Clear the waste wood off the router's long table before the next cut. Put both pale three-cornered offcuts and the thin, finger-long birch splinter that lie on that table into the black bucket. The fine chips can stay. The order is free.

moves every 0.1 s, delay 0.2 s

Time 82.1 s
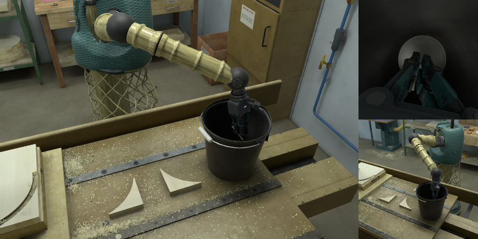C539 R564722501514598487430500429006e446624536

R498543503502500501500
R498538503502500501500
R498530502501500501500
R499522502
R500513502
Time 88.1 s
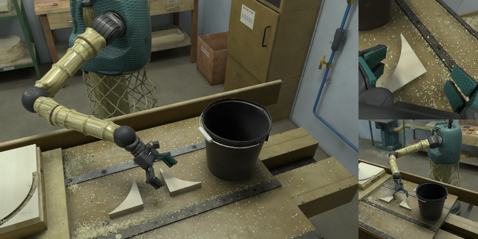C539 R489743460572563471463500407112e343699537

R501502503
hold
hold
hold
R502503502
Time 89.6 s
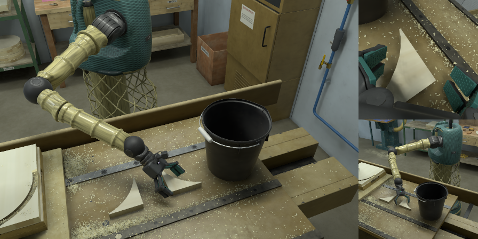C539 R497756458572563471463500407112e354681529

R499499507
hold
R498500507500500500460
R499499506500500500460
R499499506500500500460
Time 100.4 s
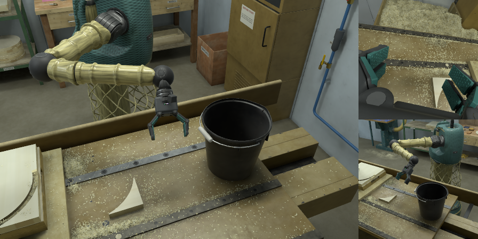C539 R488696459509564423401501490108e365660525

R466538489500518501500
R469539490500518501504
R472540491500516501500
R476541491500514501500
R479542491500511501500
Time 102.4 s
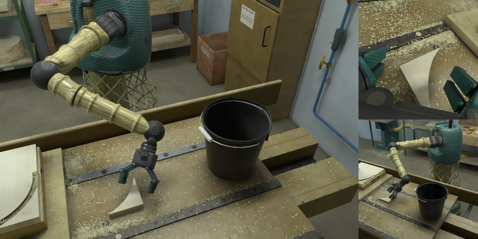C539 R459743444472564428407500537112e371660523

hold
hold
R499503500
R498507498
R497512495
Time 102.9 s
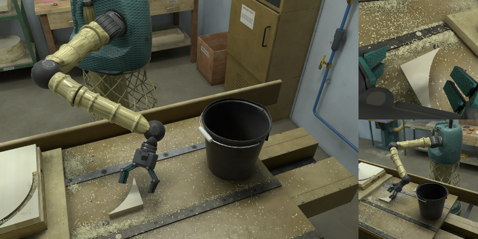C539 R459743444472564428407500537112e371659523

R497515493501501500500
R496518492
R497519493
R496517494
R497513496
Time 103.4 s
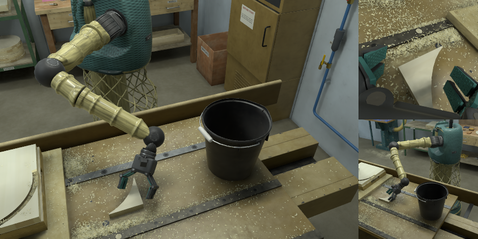C539 R458751440471564429408500538112e376657522

R498509498
R499505499
hold
R500500502
R500499503500500500460
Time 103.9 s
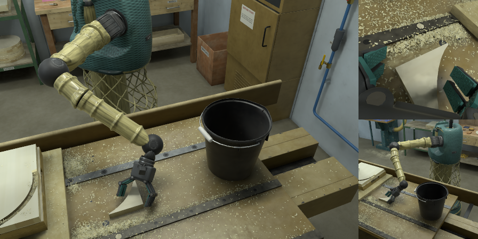C539 R457756438471564429408500538112e378657522

R500499502500500500460
R501499502500500500460
R501500502500500500460
R500500503500500500460
R500500502500500500490
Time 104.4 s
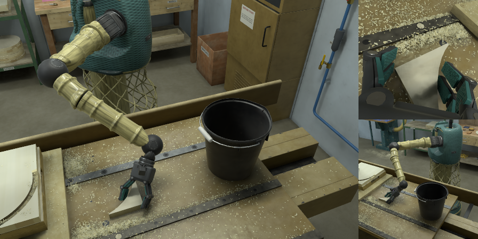C539 R457756438471564429408500538078e378657522

R500500502500500500490
R500500502500500500490
hold
hold
hold
hold
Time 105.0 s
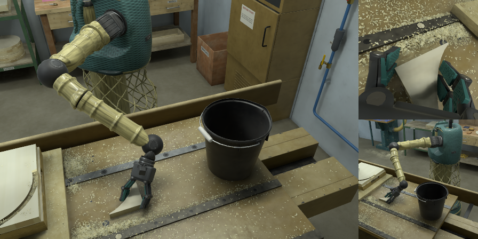C539 R457756438471564429408500538077e378657522

R501495502
R503490503
R507482505500499500500
R511474508499498500500
R516465511499495501500
R521460513500493501500
R525458516500491500500
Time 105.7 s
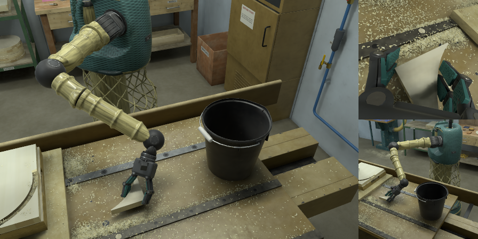C539 R460747440473564428407501536077e374657523

R528457517500489500500
R529458517500488500500
R530458517500488500500
R531458518499488500500
R531458517499488500500
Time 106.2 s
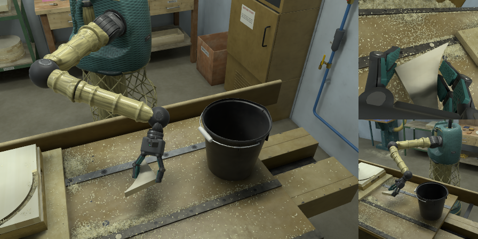C539 R474725448487565425401500517077e370656524

R530459517500488500500
R531459517500488500500
R532460517500488500500
R533463517500487500500
R535466518500487500500
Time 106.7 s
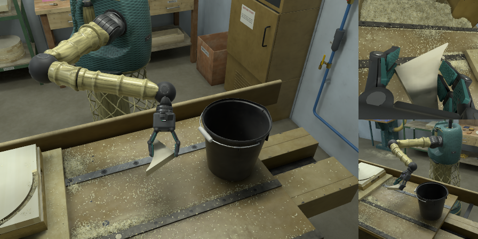C539 R490702457504564423400500495077e372649524

R537469519501487500500
R539473520503487500500
R541477521505486501500
R543481522507486502500
R544485522508487502500
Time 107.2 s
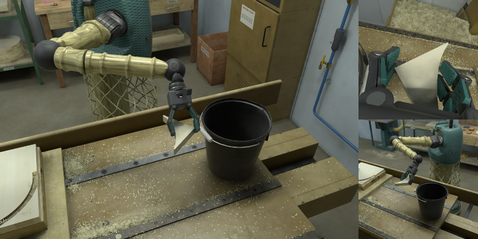C539 R508686467520565427404500474077e379639525

R544490522508487502500
R544494521508487503500
R544496521508487504500
R545497520508487504500
R545498521507487504500
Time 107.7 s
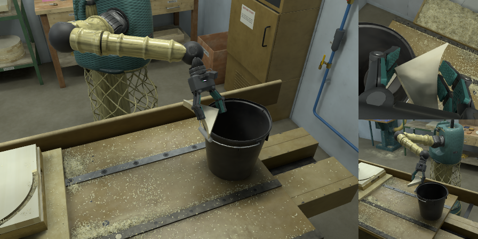C539 R535678482533576444414500449077e399623528

R546496524506487504500
R542495525505489504500
R536496522505491504500
R525497516504493503500
R515498509502495501500
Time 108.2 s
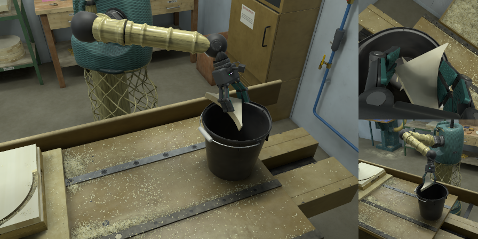C539 R558677494536585462427500431077e420616532

R505499503501498500500
hold
R500499501
hold
hold
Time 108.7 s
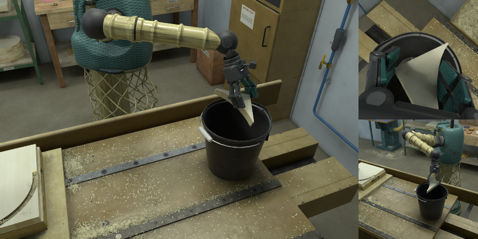C539 R564676498537587466431501427077e423616533

hold
R499499500
R498498499
hold
hold
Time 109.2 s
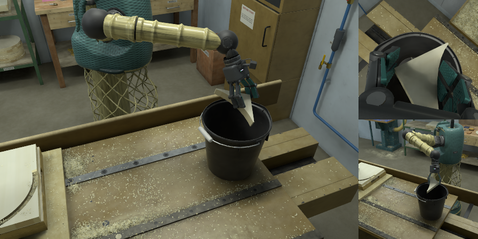C539 R564676497537587466431501427077e423616533

hold
hold
R500505501501500502500
R499512501503500504500
R500524501506501506500
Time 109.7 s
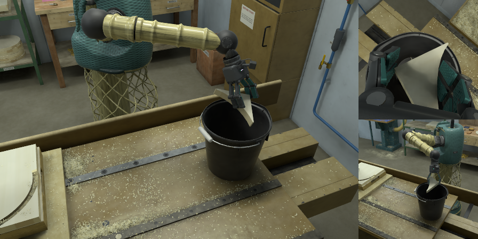C539 R563677497536587467431501427077e424616533

R500534501508501508500
R499543500510501510500
R499548500511501511500
R499550501510501510500
R500550502507500507500
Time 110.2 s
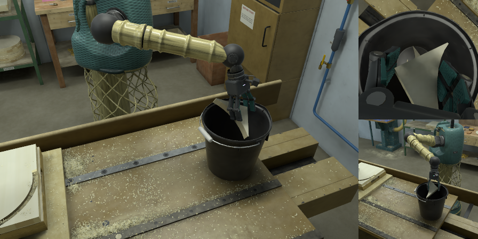C539 R563694497523595479430501428077e431620532

R499549502505500505500
R498547503503500503500
R499545502502500502500
R499541502501500502500
R500532502501500501500
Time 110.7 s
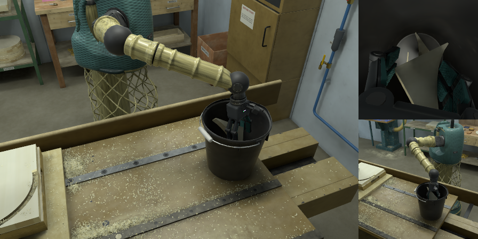C539 R562723497511599489430500429077e443633531

R500523502
R500513501
R500507501500500500520
hold
hold
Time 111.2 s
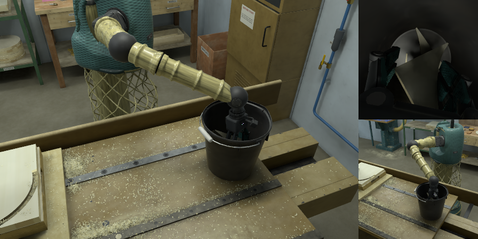C539 R562735497510599490430501429077e446638531

hold
hold
hold
hold
hold
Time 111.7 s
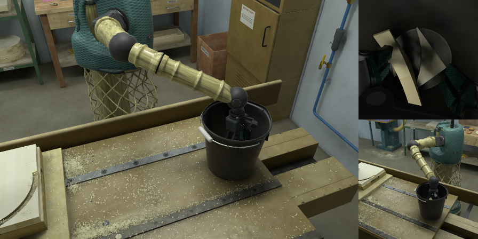C539 R562735498510599491430501429098e446638531

R500499502
R501499502
hold
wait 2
R500493501
R500486500499500499500
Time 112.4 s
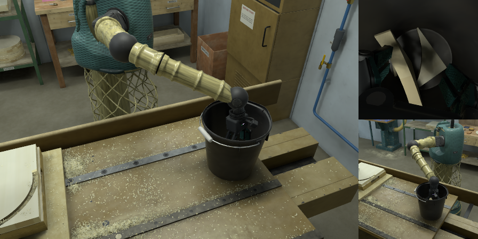C539 R562735498510599491430501429098e446638531

R501475500498500498500
R501464499497500497500
R502454499496500496500
R501449499495500496500
R500447501494500495500
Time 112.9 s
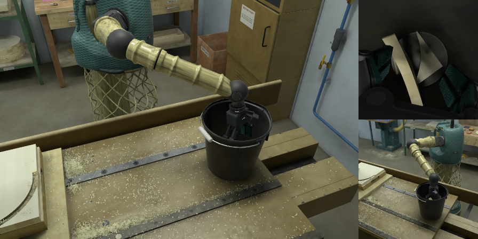C539 R563723497514598487430501429098e441632531

R497448502492500493500
R492450506490500491500
R487452510489500489504
R482455515488500488500
R477460520488500488509e449493497
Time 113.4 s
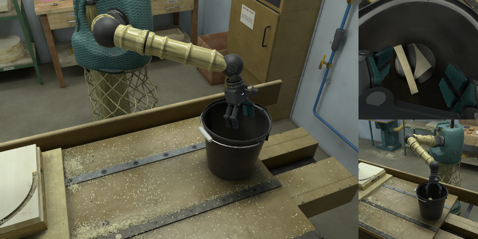C539 R561696498527593474430500429098e425620531

R472465524488500489500e447501496
R468471525489500489504e448505497
R469478524490500491500e453510497
R472484522492500492500e461514497
R480491516495500495500e473513497
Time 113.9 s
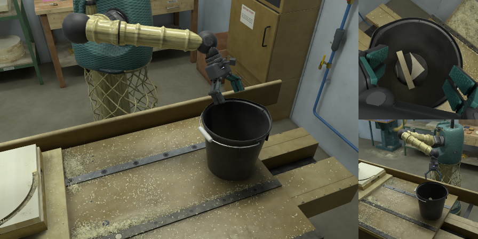C539 R546677509546577455430501429111e398620529

R488495510497500497500
R495498505
hold
hold
hold
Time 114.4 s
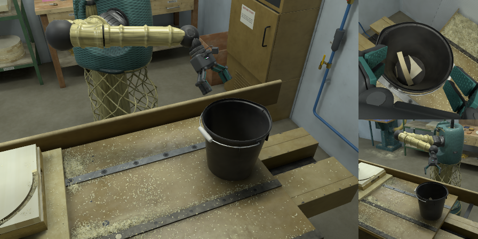C539 R538673515552569450430501429111e389625528

hold
hold
hold
hold
hold
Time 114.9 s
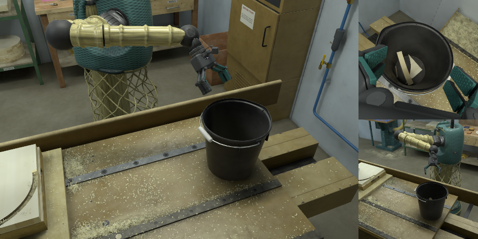C539 R538673515552570450430501429111e389625528

hold
hold
hold
hold
hold
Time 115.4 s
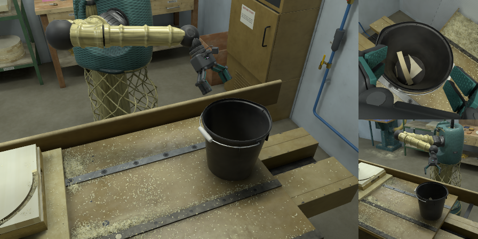C539 R538673515552570450430501429111e390625528

done
